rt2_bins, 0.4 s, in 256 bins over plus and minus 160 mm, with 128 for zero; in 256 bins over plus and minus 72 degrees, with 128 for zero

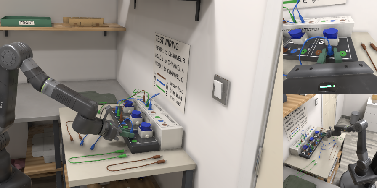R 444 -486 52, 84 -39 -38, -42 -91 0, 24. Base. Camera -481 -1269 636, 75 59 -31, 63 -78 4

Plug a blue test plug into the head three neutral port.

0 127 129 134 134 141 129 199 128 128 128
